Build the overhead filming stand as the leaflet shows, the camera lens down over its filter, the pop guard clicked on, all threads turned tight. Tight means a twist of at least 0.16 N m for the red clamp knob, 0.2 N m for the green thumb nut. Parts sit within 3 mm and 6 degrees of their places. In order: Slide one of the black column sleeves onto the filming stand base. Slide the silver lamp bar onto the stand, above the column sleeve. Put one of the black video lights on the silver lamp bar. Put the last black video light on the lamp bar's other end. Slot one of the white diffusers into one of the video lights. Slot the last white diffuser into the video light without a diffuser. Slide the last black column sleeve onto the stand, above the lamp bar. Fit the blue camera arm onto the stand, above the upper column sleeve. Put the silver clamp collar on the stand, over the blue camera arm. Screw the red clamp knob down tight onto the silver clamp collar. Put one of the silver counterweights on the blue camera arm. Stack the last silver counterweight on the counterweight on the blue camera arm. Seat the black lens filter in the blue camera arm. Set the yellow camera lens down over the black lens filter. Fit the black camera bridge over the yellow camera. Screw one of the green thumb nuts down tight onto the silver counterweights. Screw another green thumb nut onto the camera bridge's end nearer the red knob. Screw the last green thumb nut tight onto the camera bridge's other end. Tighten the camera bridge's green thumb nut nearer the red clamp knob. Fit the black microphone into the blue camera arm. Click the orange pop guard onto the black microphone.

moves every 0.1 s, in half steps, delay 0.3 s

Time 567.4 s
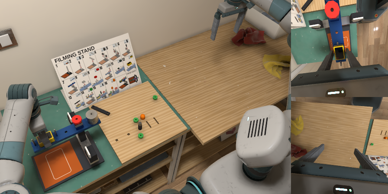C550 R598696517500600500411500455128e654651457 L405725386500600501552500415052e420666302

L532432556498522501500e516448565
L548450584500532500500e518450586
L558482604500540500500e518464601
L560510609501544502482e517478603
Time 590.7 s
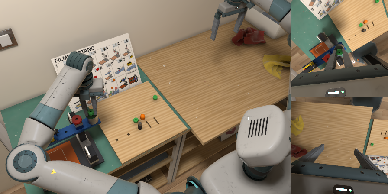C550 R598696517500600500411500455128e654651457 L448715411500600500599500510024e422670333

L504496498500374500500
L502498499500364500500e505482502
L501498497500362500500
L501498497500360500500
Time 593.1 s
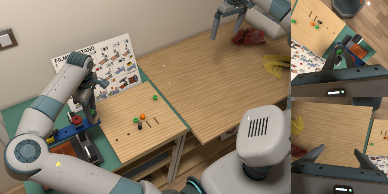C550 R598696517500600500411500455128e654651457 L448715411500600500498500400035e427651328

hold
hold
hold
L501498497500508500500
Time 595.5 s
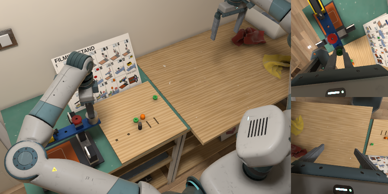C550 R598696517500600500411500455128e654651457 L448715411500600500498500600024e423665331

L499498498500634500500
L499498498500634500500e499512509
L499498498500634500500
L501498497500626500500
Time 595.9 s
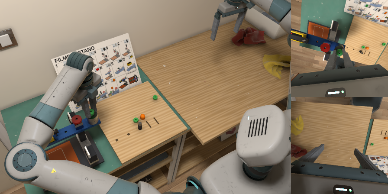C550 R598696517500600500410500455128e654651457 L448715411500600500571500570024e422668332

L501498497500590500500
hold
hold
hold
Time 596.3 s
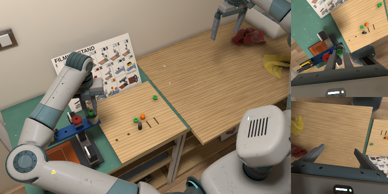C550 R598696517500600500410500455128e654651457 L447715411500600500600500505024e422670332

hold
L501498497498494501511
L502498499498480501500
L502498499500442500500e503488503
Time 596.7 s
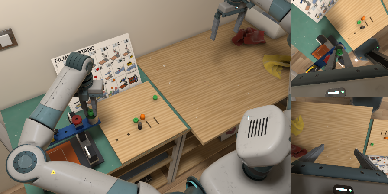C550 R598696517500600500411500455128e654651457 L448715411500600500600500498024e422670333

L502498499501402502500
L501498497501374502500
L501498497500364500500e504484500
L501500497500362500500
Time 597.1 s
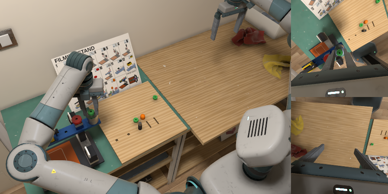C550 R598696517500600500411500455128e654651457 L447715411500600500596500527035e422669332

L501498497500362500500
L501498497500362500500e504484500
L502498499500360500500
L502498499500360500500e507480501
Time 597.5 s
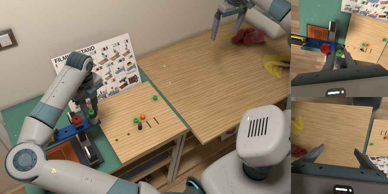C550 R598696517500600500410500455128e654651457 L447716411500600500546500589035e422667332

L501498497498360501500
L501498497500362500500e507480501
L501498497500362500500
L501498497500362500500
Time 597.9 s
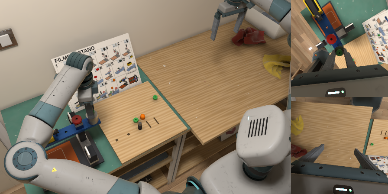C550 R598696517500600500410500455128e654651457 L448715411500600500464500593035e423663331

L501498497500360500500e507480501
L502498499500360500500
L502496499500362500500
L501498497500362500500e510478502
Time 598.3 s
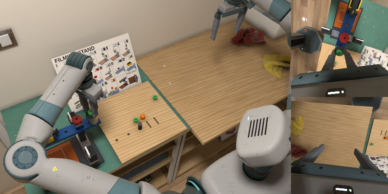C550 R598696517500600500411500455128e654651457 L447716411500600500407500536035e424660330

L501498497500362500500
L501498497500360500500
L501498497500360500500e510478502
L501498497500362500500
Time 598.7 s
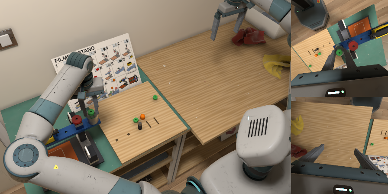C550 R598696517500600500410500455128e654651457 L447716411500600500410500455035e425656329

L501498497500362500500e512474502
L502498499500362500500
L502498499500360500500e513474505
L500498500500360500500
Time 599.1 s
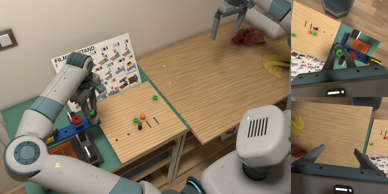C550 R598696517500600500411500455128e654651457 L447716411500600500473500404035e427653328

L501498497500368500500e513474501
L501498497500408500500
hold
hold
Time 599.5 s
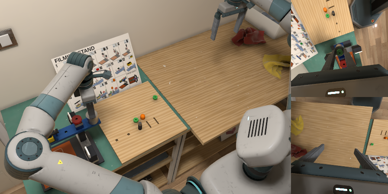C550 R598696517500600500411500455128e654651457 L447716411500600500553500415035e429648328

L501498497500496500465
hold
hold
hold
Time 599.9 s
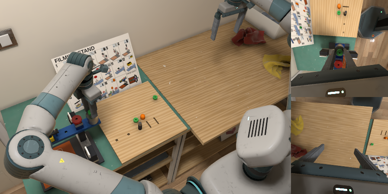C550 R598696517500600500411500455128e654651457 L448715411500600500569500428024e430647328

L501498497500508500500
L501498497500544500500
L501498497500586500500e492518508
L501498497500616500500
L501498497500628500500
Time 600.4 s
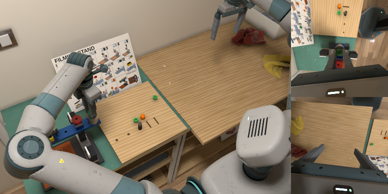C550 R598696517500600500411500455128e654651457 L448715411500600500567500426024e429647328

L501498497500630500500e491524510
L501498497500630500500
L502498499500630500500
L502498499500630500500e492522512
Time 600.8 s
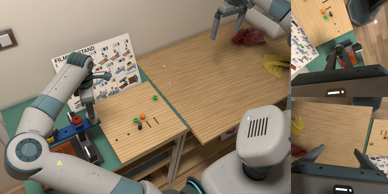C550 R598696517500600500411500455128e654651457 L448716411500600500507500400024e427652328

L502498499500632500500
L501498497500632500500e494516507
L501498497500630500500
L501498497500630500500
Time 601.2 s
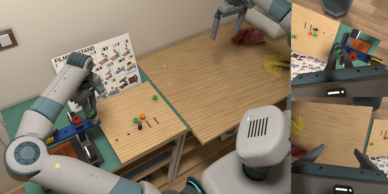C550 R598696517500600500411500455128e654651457 L448716411500600500435500424024e426655329

L501498497500630500500e494522511
L501498497500632500500
L501498497500632500500e496518510
L501498497500630500500
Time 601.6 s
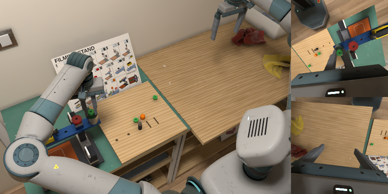C550 R598696517500600500411500455128e654651457 L448716411500600500400500493024e424659330

L501498497500630500500e498514510
L501498497500630500500
L501498497500632500500
L501498497500632500500e498514510
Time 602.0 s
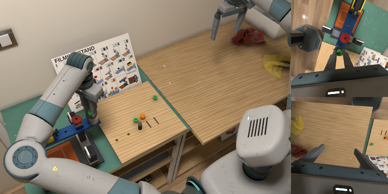C550 R598696517500600500411500455128e654651457 L448716411500600500425500566024e424662330

L502498499500630500500
L501498497500630500500
L501498497500630500500
L501498497500632500500e498516510
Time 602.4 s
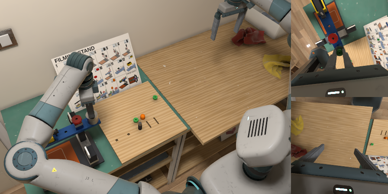C550 R598696517500600500410500455128e654651457 L448716411500600500494500600024e423665331

L501498497500632500500
L501498497500630500500
L501498497500630500500e500510511
L500498500500624500500
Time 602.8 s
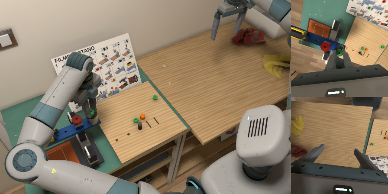C550 R598696517500600500411500455128e654651457 L448716411500600500566500575024e422668332

L500498500500588500500
hold
L501498497
hold
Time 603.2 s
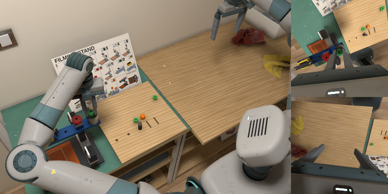C550 R598696517500600500410500455128e654651457 L447716411500600500600500509024e422670333

hold
L501498497500494500511
L501498497500480500500
L501498497500442500500
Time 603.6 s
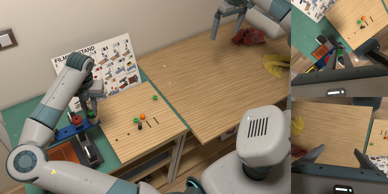C550 R598696517500600500411500455128e654651457 L447716411500600500600500498024e422670333

L501498497500402500500e503488503
L501498497500374500500
L502498499500364500500
L502498499500362500500e505482502
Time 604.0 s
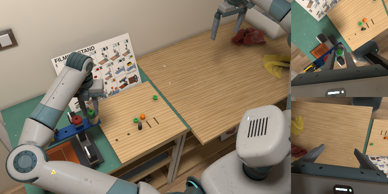C550 R598696517500600500411500455128e654651457 L447716411500600500598500518035e422670332

L502498499498362501500
L501498497498360501500
L501498497500360500500e506482498
L501498497501360502500
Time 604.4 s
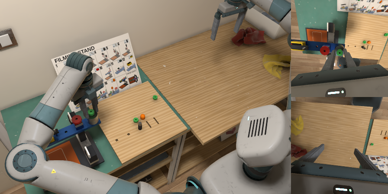C550 R598696517500600500411500455128e654651457 L447716411500600500555500583035e422666332

L501498497501362502500
L502498499500362500500e506484504
L502498499500362500500
L502496499500360500500e507478501
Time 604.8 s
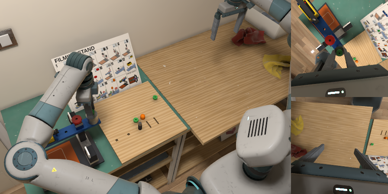C550 R598696517500600500410500455128e654651457 L447716411500600500475500597035e423664331

L501498497500360500500
L501498497500362500500
L501498497500362500500e509478501
L501498497500362500500
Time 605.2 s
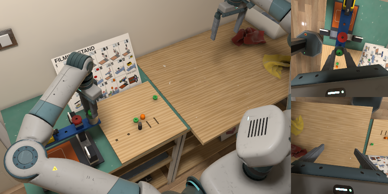C550 R598696517500600500411500455128e654651457 L447716411500600500411500546035e424660330

L501498497500360500500
L501498497500360500500e509480501
L501498497500362500500
L502498499500362500500e511474500
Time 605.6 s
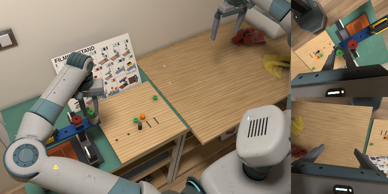C550 R598696517500600500410500455128e654651457 L447716411500600500406500466035e425657329

L502498499500362500500
L502498499500360500500
L501498497500360500500e512476502
L501498497500360500500
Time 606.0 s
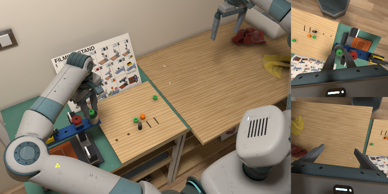C550 R598696517500600500411500455128e654651457 L447716411500600500462500407035e427653328

L501496497501370502500
L501498497500408500500e510480502
hold
L499498498500484500500
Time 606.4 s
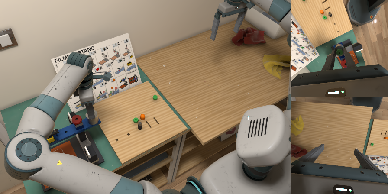C550 R598696517500600500411500455128e654651457 L448716411500600500544500410035e429649328

L501498497500496500465
hold
hold
hold
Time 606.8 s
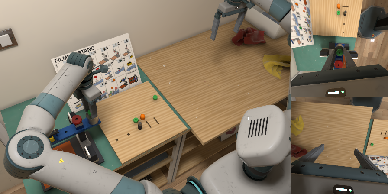C550 R598696517500600500411500455128e654651457 L447716411500600500569500428035e429647328

L501498497500508500500
L501498497500544500500
L502498499500586500500
L502498499500616500500e490524508
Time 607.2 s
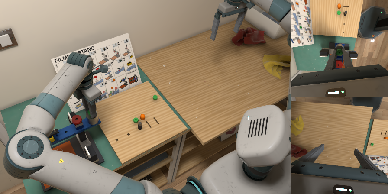C550 R598696517500600500411500455128e654651457 L447716411500600500568500427024e429647328

L502498499500628500500
L501498497502630499500
L501498497502630499500e490524508
L501498497500630500500
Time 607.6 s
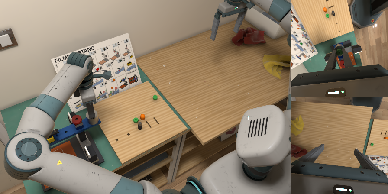C550 R598696517500600500411500455128e654651457 L447716411500600500516500401024e428650328

L502498499500630500500
L502498499500630500500e493522509
L501498497500630500500
L501498497500630500500
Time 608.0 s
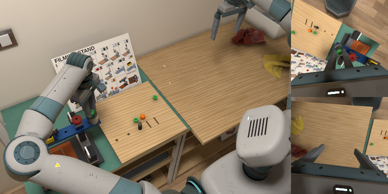C550 R598696517500600500411500455128e654651457 L447716411500600500442500419024e426655329

L501498497500632500500e495518509
L501498497500632500500
L501498497500630500500
L501498497500630500500e496518510
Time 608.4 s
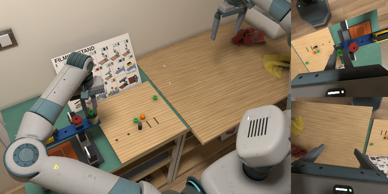C550 R598696517500600500410500455128e654651457 L447716411500600500401500484024e425658330

L501498497500630500500
L501498497500630500500
L501498497500630500500e498514510
L501498497500632500500
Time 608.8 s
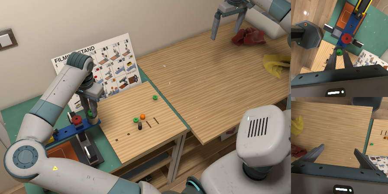C550 R598696517500600500410500455128e654651457 L448716411500600500419500558024e424661330

L499498498500632500500
L499498498500630500500e496520512
L499498498500630500500
L501498497500630500500e498514512
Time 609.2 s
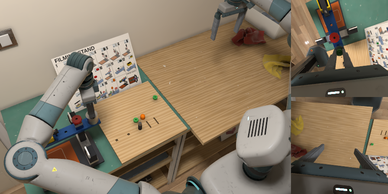C550 R598696517500600500411500455128e654651457 L448716411500600500484500599024e423665331

L501498497500630500500
L501498497500630500500e499510509
L501498497500632500500
L501498497500632500500
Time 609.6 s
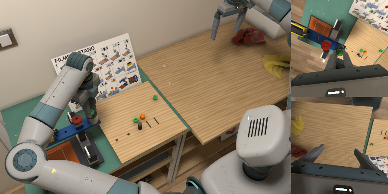C550 R598696517500600500411500455128e654651457 L448716411500600500558500581024e422667332

L501498497500624500500e499516513
L501498497500586500500
L501498497500544500500
hold
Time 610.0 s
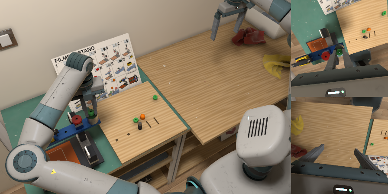C550 R598696517500600500410500455128e654651457 L447716411500600500599500517024e422670333

hold
hold
L502498499500494500511
L502498499500480500500
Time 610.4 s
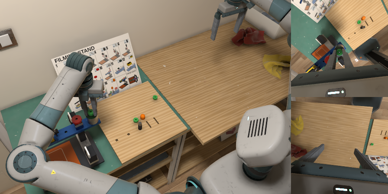C550 R598696517500600500411500455128e654651457 L447716411500600500600500498024e422671333

L501498497500442500500e503490503
L501498497500402500500
L501498497498374501500
L501498497500364500500e505482502
L502498499500362500500
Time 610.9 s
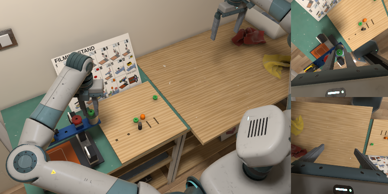C550 R598696517500600500411500455128e654651457 L447716411500600500598500518035e422669332

L501498497501362502500
L501498497498362501500e505484502
L501498497500360500500
L502498499500360500500
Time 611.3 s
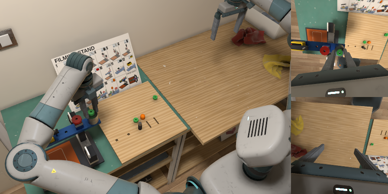C550 R598696517500600500411500455128e654651457 L447716411500600500555500583035e422667332

L501498497500360500500e505484502
L501498497500362500500
L502498499500362500500e507478501
L502498499500362500500
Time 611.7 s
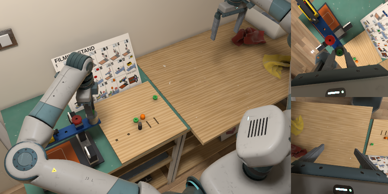C550 R598696517500600500410500455128e654651457 L447716411500600500475500597035e423664331

L501498497498360501500
L501498497500360500500e507480501
L501498497500360500500
L501498497500362500500e509476501
